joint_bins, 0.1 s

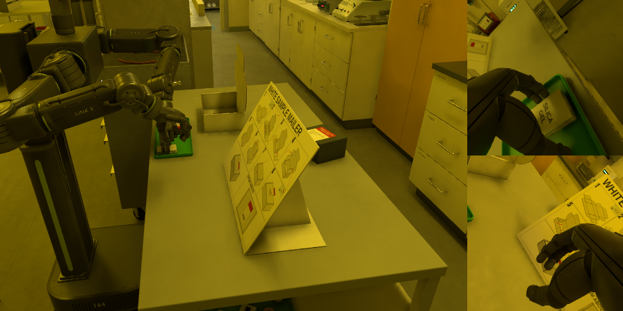R joints 108 110 -98 122 99 -60 -14, 381 -420 156, 8 3 -100, 90 42 9, 28, tips 12 19 104, 20 60 105, 5 59 105, -8 34 56, -18 33 50. L joints 91 1 -109 105 66 -38 32, 337 -186 21, 0 0 -100, -10 100 0, 66, tips 13 0 104, 20 -78 105, 6 -79 105, -8 -34 55, -18 -33 50. Torso joints 696. Base. Camera 404 -1365 621, 12 86 -49, 99 -15 -2

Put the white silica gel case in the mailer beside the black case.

128 128 128 128 128 128 128 91 128 128 128 128 128 128 128 128 128 128 128 128 128 128 128 130 128 129 129 130 127 127 209 128 128 128 128 128 128 128 128 128 128 128 128 128 128 128 128 128 128 128
